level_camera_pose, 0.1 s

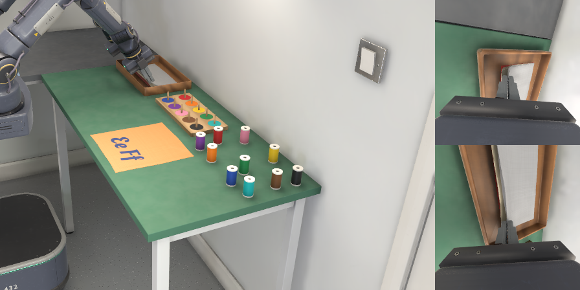R -212 795 1944, 44 87 24, 76 -50 42, 2. L -306 794 2120, 44 87 23, 76 -50 41, 2. Base. Camera 1617, 3 48 88, 100 -6 0
R447699736544587524576450542002 L423698780544587523576450541002 B500500500

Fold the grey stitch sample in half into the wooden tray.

R447699736544587523576450542013 L423698780544587523576450541013
